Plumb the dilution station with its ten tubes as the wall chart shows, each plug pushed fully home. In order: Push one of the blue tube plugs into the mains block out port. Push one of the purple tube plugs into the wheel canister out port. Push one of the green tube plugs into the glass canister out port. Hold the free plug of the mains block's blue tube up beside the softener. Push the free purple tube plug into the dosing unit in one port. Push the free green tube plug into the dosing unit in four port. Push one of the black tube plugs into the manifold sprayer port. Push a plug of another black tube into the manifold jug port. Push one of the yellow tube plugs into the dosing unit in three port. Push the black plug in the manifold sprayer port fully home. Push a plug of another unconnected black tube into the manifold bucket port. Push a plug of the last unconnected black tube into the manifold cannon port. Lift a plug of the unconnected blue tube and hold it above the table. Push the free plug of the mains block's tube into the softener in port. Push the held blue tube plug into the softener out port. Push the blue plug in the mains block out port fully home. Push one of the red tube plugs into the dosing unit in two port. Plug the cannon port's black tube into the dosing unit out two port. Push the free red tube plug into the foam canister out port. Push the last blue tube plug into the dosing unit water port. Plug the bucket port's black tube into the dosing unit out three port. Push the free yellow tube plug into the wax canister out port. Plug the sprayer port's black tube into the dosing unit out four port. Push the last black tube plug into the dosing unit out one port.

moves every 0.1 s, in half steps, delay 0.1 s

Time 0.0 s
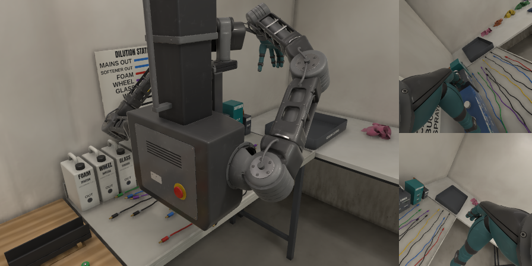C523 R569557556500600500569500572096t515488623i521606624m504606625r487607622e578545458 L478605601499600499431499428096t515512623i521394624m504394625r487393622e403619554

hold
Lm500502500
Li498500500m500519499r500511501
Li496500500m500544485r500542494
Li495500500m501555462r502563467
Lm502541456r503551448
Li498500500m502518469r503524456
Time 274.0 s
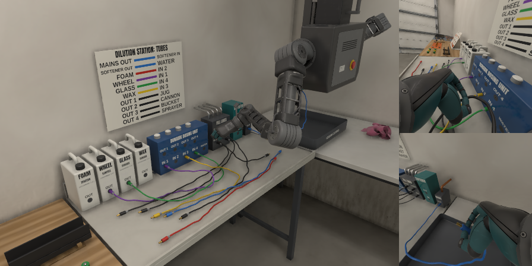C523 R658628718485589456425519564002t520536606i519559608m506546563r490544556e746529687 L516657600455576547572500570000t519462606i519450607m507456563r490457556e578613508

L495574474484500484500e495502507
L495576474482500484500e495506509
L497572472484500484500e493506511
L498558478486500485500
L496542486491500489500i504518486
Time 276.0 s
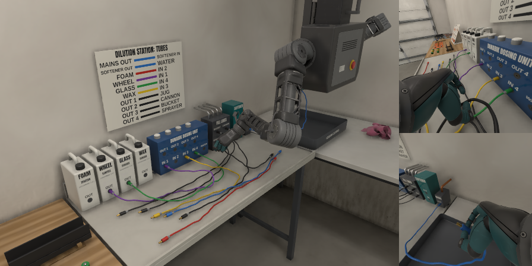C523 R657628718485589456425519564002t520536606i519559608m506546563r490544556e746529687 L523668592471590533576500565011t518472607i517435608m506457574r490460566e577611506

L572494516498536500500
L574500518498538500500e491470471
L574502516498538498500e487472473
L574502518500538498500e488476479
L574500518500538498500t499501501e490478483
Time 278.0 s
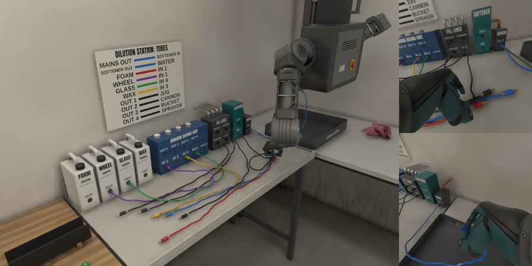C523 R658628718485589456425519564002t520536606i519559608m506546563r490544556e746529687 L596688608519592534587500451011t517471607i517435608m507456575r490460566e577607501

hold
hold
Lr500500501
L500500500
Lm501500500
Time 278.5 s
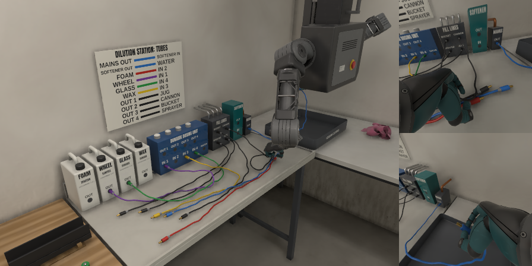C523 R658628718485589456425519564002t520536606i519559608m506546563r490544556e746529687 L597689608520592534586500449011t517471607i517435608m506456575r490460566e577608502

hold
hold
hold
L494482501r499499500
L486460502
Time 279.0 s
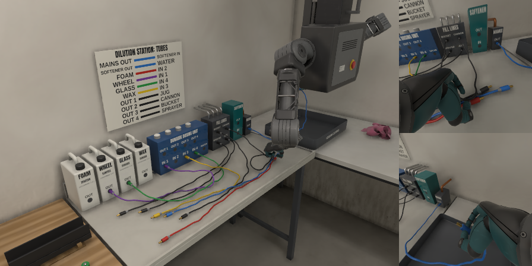C523 R658628718485589456425519564002t520536606i519559608m506546563r490544556e746529687 L597689608520592534586500449010t517471607i517435608m507456574r490460567e577608502

L476440499500498502500
L468432498500494502500m499500500
L455442495500486500500r500500499e472478485
L443460492500478500500
L434478489500470500500
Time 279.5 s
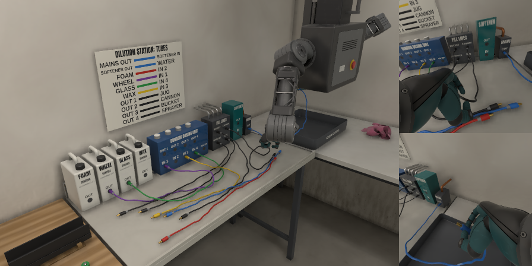C523 R658628718485589456425519564002t520536606i519559608m506546563r490544556e746529687 L588674607517592535590500456011t517471607i517435608m506456575r489459566e572603498

L434490485500464500500r501501500
L430498486500462500500
L430498488500462500500
L430496488500462500500e507508505
L430496488500462502500e505510508
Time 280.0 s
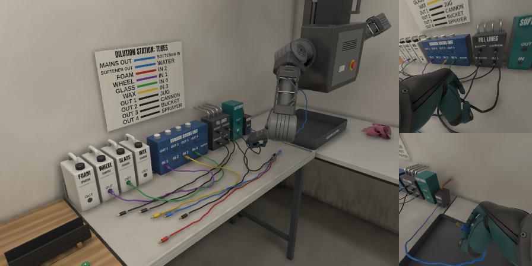C523 R658628718485589456425519564002t520536606i519559608m506546563r490544556e746529687 L570672604506592539599499487010t517471607i517435608m506456575r490460566e572601497

L430496488498462502500e509514511
L430498488498462500500t500501500e511516513
L430500486500462500500e511516513
L430502484500462500500i500499500e512518515
L433508481500464500500e510520517
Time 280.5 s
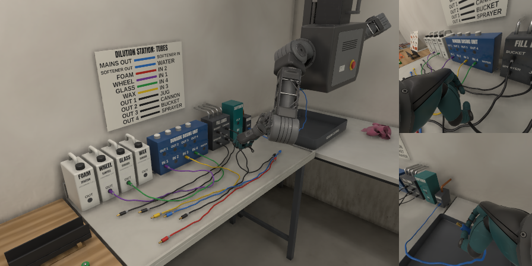C523 R658628718485589456425519564002t520536606i519559608m506546563r490544556e746529687 L550671601492592538598500522011t517471607i517435608m506456575r490460566e574604499

L437512481500466500500t500502500i500498500e508518517
L441518478500470502500
L443522476498470502500t500503500i500497500
L443526474498470500500
L443528474500470500500t499503500i499497500
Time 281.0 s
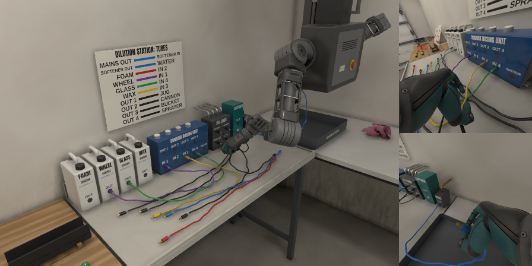C523 R658628718485589456425519564002t520536606i519559608m506546563r490544556e746529687 L533676596481592534587500549015t517474607i518431608m506456575r490460566e576609503

L443528474500472500500e498516520
L445526474500472500500t499503500i499498500e495516523
L453520479500478500500
L468516485500484500500t500505500i500495500
L483510492t499512508i499488509
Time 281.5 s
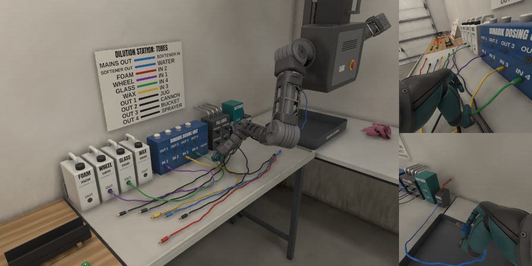C523 R658628718485589456425519564002t520536606i519559608m506546563r490544556e746529687 L519682589474592529573499568021t516478607i517428608m506456575r490460566e577613509

Lt498513510
Li499492507
L502500500500498500500t497504503i499497502
Lt498501501
L500496500t501500500
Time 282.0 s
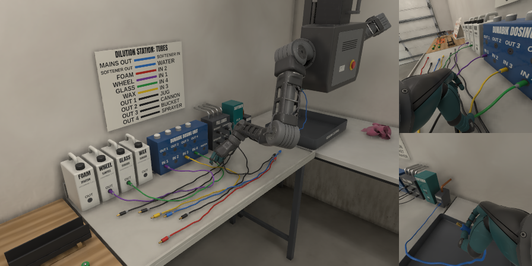C523 R658628718485589456425519564002t520536606i519559608m506546563r490544556e746529687 L518683589473592528571500570041t514491617i515415617m506456575r490460566e577614510

L498478500t502500500
L498458498
L496440496e488484481
L496428496e484482480
L496424496
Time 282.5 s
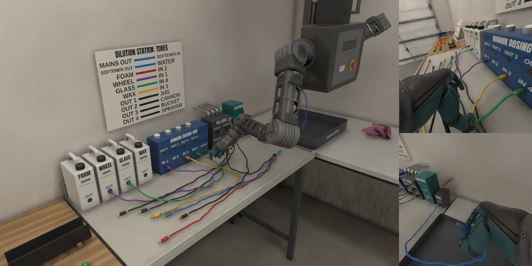C523 R658628718485589456425519564002t520536606i519559608m506546563r490544556e746529687 L517673588473592528571499570041t515491617i515415618m506456575r490460566e576612508

L496426496
L498438496
L498452498
L498474500e489494495
hold
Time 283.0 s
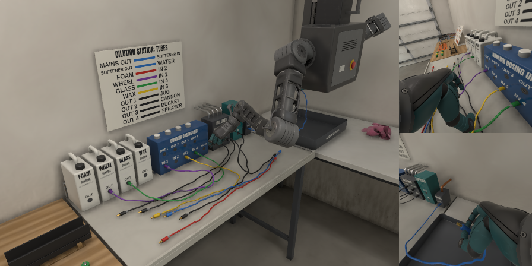C523 R658628718485589456425519564002t520536606i519559608m506546563r490544556e746529687 L517657587473592528571499570041t515491617i515415618m506456575r490460566e574609504

hold
hold
hold
hold
hold
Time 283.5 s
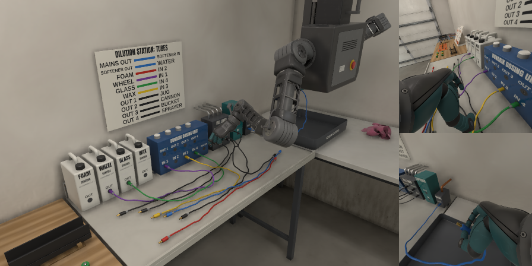C523 R658628718485589456425519564002t520536606i519559608m506546563r490544556e746529687 L516657587473592528571500570041t515491617i515415618m506456575r490460566e573609504

hold
hold
hold
hold
hold
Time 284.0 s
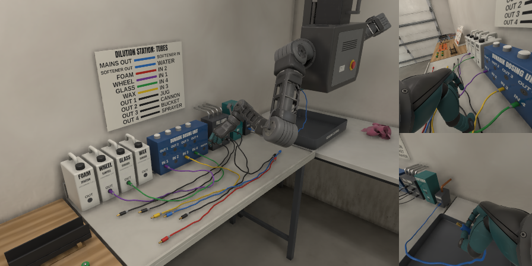C523 R658628718485589456425519564002t520536606i519559608m506546563r490544556e746529687 L516657587473592528571500570041t515491617i515415618m506456575r490460566e573609504

hold
hold
hold
hold
L513500505500508500500t500499500i500501500
L530498513500516500500t500494500i501506500m501500499
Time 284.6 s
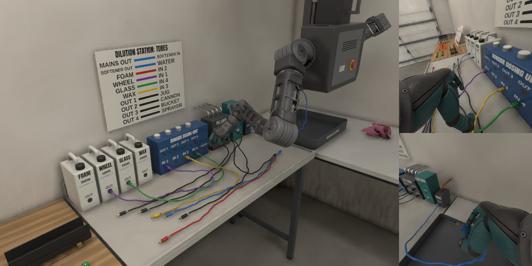C523 R658628718485589456425519564002t520536606i519559608m506546563r490544556e746529687 L517657587473592528572500570041t515491617i515415618m506456575r490460566e573609504

L549498521500524500500t500498497i501504494m501500500
L563498527500532502500t500496498i500502500
L572498530500536500500t501490498i501509498m500500498r500499498e494478479
L576498532500538500500t500498493i500503493m499500500r500500501e490478481
L574498534500538500500t500500493i500500492r500500501e490482487
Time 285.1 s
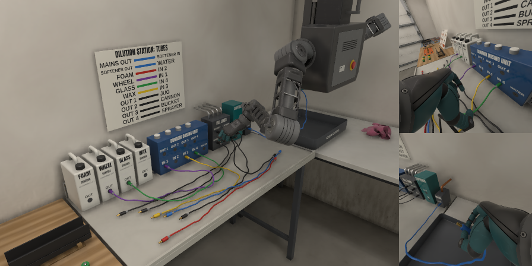C523 R658628718485589456425519564002t520536606i519559608m506546563r490544556e746529687 L532656594481592534587500549028t516483614i516424615m506456573r490460565e573605500

L576498534500538500500t501499493i500498494m500500501
L576498534500540500500t501499497i501502498
L576500532500540500500t501497499i501504500
L576504530500538498500t500495499i500505500
L577510526500538498500t500496500i500505500e492494497
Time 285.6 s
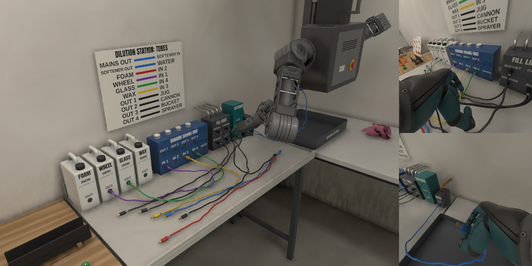C523 R658628718485589456425519564002t520536606i519559608m506546563r490544556e746529687 L553656602493592538599501515025t517481607i517426608m506456574r490460566e572602497

L579520521502538500500t500497500i500505500e492494497
L580528513502538500500i501505500
L583538507500538498500t500499500
L585546503500538498500t501497500i501503500
L585550503500538500500t501496500i500502500
